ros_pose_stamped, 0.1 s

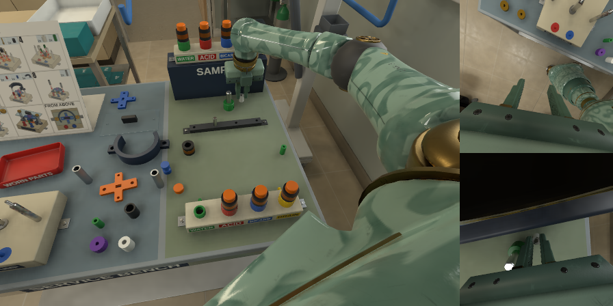R 587 -466 886, 12 -7 -99, -50 -87 0, 15. L 399 366 1082, 0 0 -100, -35 -94 0, 47. Base. Head -39 52. Camera 129 -47 1357, 48 -38 -79, -63 -78 0
right_pose: {position: {x: 0.5869, y: -0.4660, z: 0.8863}, orientation: {x: 0.964, y: -0.256, z: 0.069, w: 0.019}}
right_gripper: {position: 0.0147}
left_pose: {position: {x: 0.3990, y: 0.3656, z: 1.0822}, orientation: {x: 0.984, y: -0.175, z: -0.002, w: 0.002}}
left_gripper: {position: 0.0470}
base: {forward: 0.0000, left: 0.0000, turn_left: 0.000}
head: {pan: -0.676, tilt: 0.908}

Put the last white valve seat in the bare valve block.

right_pose: {position: {x: 0.5823, y: -0.4596, z: 0.9287}, orientation: {x: 0.967, y: -0.243, z: 0.071, w: 0.014}}
right_gripper: {position: 0.0066}
left_pose: {position: {x: 0.3987, y: 0.3657, z: 1.0824}, orientation: {x: 0.984, y: -0.175, z: -0.001, w: 0.002}}
